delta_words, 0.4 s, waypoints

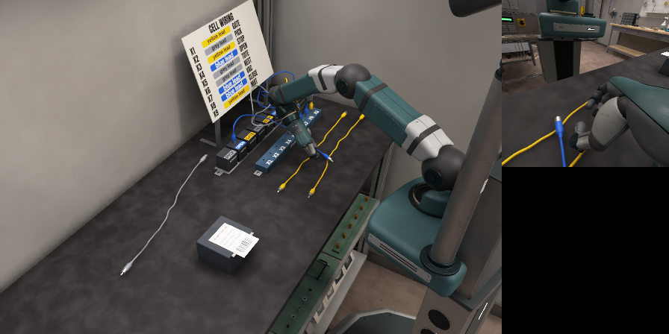R 225 985 1279, 57 82 2, 3 0 -100, 17, tips 17 24 107, 17 70 108, 6 44 74. Base. Camera 1027, 0 63 77, 100 0 0

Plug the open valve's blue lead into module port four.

R right 5 up 1 near 15 tipaway 0 close 1t500500500i500500500m500500500 B500500500
